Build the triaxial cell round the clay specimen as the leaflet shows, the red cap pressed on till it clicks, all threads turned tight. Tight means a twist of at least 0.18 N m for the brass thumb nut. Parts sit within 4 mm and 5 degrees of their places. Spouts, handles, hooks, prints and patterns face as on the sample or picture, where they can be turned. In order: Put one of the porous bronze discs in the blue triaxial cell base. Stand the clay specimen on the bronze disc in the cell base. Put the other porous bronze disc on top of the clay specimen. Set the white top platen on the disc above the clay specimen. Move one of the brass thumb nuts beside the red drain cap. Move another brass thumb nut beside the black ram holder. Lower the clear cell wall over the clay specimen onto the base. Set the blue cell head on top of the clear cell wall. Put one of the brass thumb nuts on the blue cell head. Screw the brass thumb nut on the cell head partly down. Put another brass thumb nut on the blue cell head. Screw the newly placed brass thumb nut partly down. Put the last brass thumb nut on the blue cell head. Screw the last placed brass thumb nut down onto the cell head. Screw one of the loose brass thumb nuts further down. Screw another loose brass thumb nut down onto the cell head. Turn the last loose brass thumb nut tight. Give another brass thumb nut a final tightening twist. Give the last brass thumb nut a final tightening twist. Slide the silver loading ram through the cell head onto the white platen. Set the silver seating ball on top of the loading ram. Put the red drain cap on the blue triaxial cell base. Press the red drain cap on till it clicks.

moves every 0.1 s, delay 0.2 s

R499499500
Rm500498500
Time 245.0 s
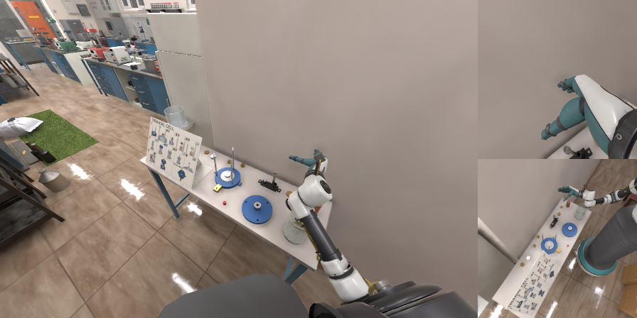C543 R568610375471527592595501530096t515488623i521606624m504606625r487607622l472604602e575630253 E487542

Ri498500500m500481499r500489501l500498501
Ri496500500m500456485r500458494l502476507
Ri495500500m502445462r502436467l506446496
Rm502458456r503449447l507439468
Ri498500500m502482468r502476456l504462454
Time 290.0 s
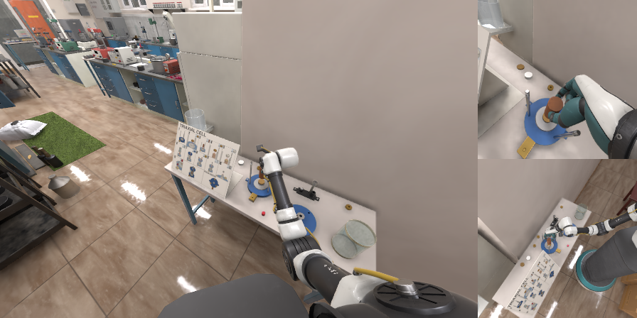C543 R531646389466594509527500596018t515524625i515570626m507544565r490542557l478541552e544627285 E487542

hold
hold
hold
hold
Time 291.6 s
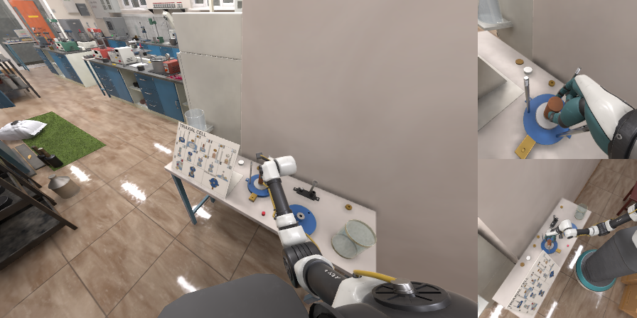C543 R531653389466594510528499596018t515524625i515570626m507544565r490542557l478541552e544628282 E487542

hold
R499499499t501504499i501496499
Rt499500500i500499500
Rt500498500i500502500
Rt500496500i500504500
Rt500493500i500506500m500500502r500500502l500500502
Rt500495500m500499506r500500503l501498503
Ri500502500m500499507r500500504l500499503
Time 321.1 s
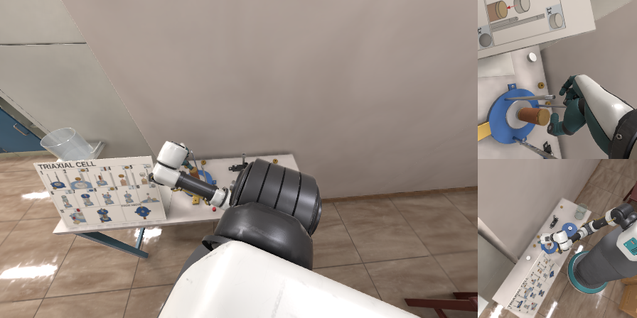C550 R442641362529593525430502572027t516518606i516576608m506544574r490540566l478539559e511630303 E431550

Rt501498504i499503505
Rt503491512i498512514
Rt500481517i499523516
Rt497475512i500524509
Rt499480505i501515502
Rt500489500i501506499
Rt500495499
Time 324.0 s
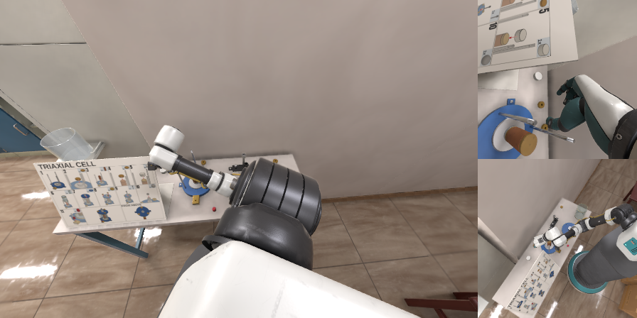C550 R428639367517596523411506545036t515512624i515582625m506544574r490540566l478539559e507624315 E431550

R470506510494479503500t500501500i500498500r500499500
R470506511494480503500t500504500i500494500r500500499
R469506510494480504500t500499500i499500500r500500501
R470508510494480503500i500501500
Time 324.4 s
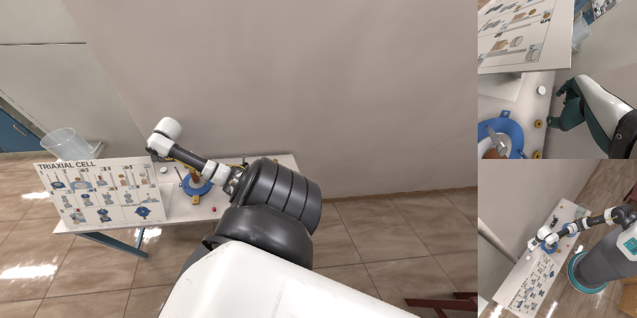C550 R416642371509598518402506518031t515515624i515579625m506544574r490540566l478539559e501620321 E431550

R470512510494480503500
R473524509494481503500
R477536508495484503500
R486543504r500500499
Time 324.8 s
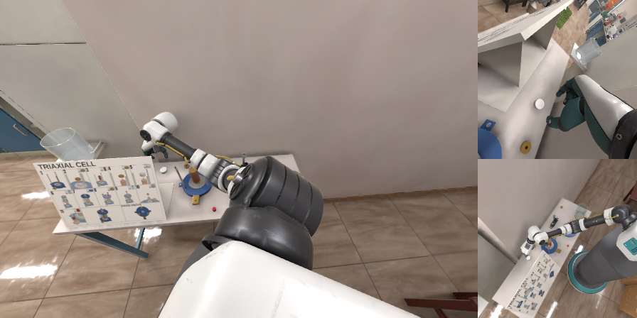C550 R404646375502599511400503492032t515515624i515579625m506544574r490540567l478539559e490613325 E431550

R494542501500496501500
R501536498
R502526498
R502514498
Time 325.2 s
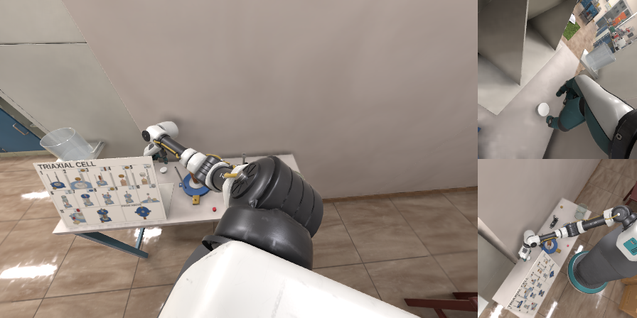C550 R399663376499600507402500480032t515514624i515579625m506544574r490540566l478539559e479609324 E431550

hold
R501499499
hold
hold
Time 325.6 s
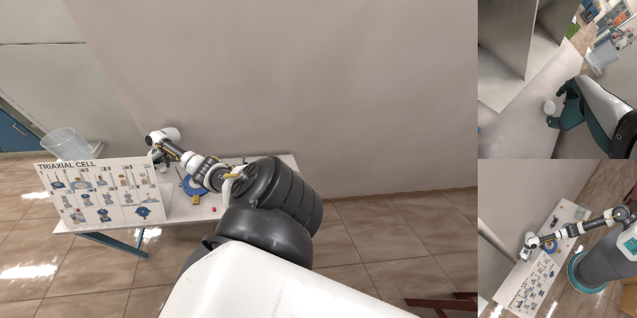C550 R399668376498600508402500480032t515514624i515579625m506544574r490540566l478539559e478609323 E431550

hold
hold
R501497498
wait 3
R501505499
R501513500
R501517499
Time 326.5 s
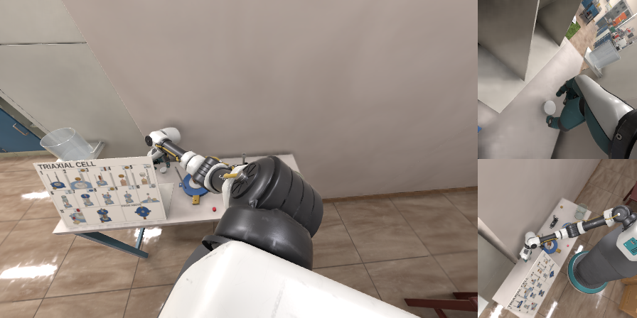C550 R399668376498600508402500480032t515514624i515579625m506544574r490540566l478539559e478609323 E431550

R501513499
R501506499
hold
hold
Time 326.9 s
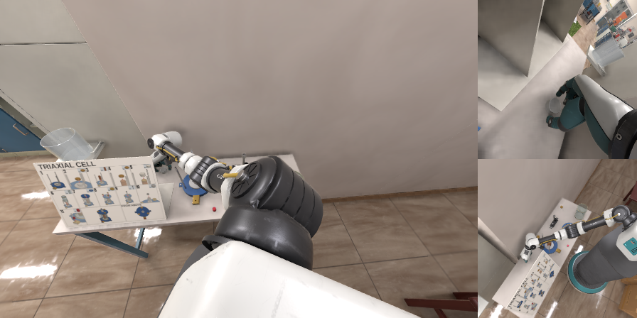C550 R399674377499600508402500480032t515514624i515579625m506544574r490540566l478539559e476608323 E431550

R501498498t500505500i500495500
hold
Rt500505500i500495500
Rt500504500i500495500
Rt500504500i500495500
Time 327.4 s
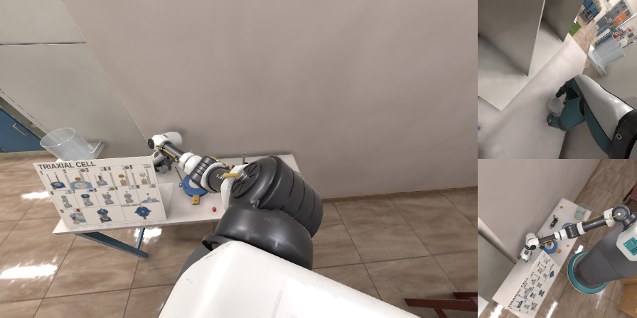C550 R399675377498600508402500480027t515518624i515576625m506544574r490540566l478539559e476608323 E431550

Ri500495500
Rt500504500i500495500
Rt500501500i500498500
Rt500505499i500494499m500500499r500500499l501500499
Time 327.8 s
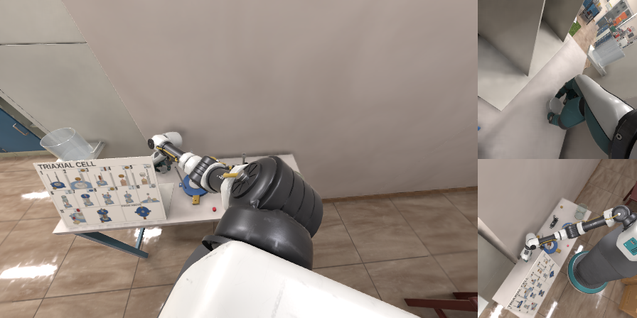C550 R399675377498600508402500480021t515521624i515570626m506544574r490540566l478539559e476608323 E431550

Rt500507499i501493498m500500497r500500497l501500497
Rt500508498i501491498
Rt500508499m500500497r500500497
Ri501493499m500500497r500500497l500500498
Rm500500497l500500498
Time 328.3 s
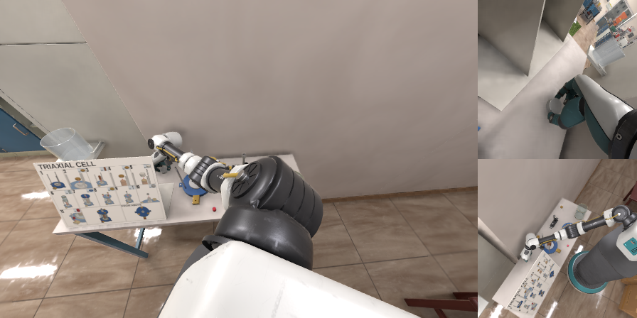C550 R399675377498600508402500480019t515522624i515569625m506544571r490540563l479539557e476608323 E431550

Rm500500497r500500497l500501498
Rm500500497l500501498
R503492499500501500500
R508480500500503500500i500492498m500501498r500501498l500501498
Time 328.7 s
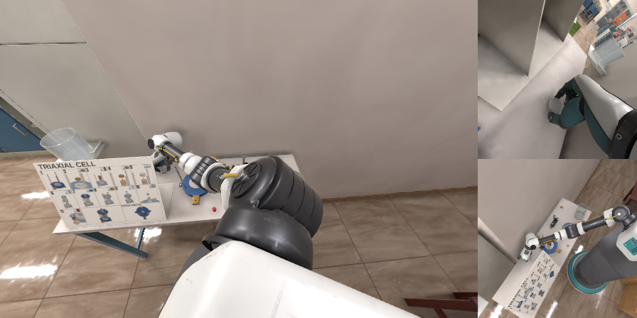C550 R399675377498600508402500480019t515523624i516569626m507544567r490540560l479540554e476608323 E431550

R513465499500505500500
R516452495500505500500
R515444489t501508499m500500499r499502499
R512440485500502500500
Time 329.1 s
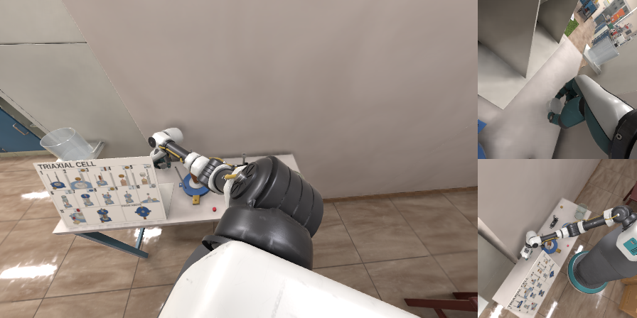C550 R403666377499600508401500484020t515522625i515569625m507545565r490541558l478541552e482611323 E431550

R509440482
R507440480
R511444480499504500500
R518453482499511500500
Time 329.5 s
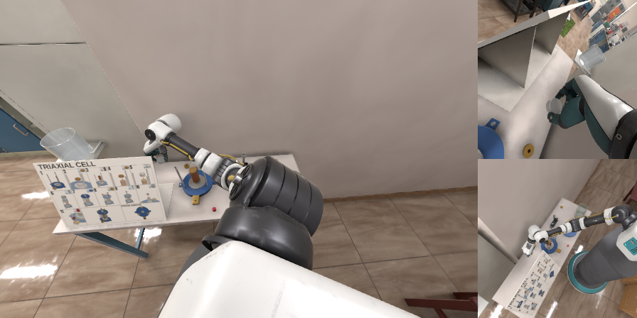C550 R407645371499600508401500487020t515522625i515569625m507545564r490543557l478541552e492613326 E431550

R524466484499517500500
R527479487500519500500
R526490490500521500500
R524496493500521499500
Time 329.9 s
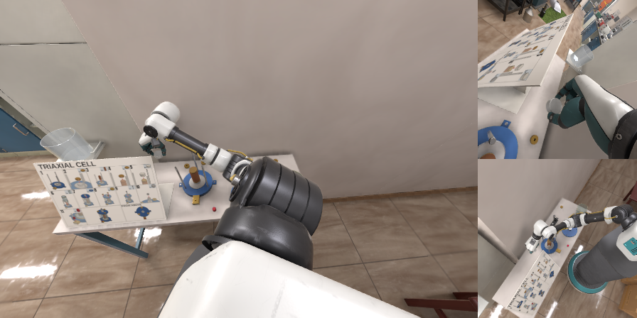C550 R414629365500600508400500502020t515522625i515569625m507545564r490543557l478541552e501612330 E431550

R523499494499521499500
R523499494499521500500
R523499494500521500500
R523499494500521500500
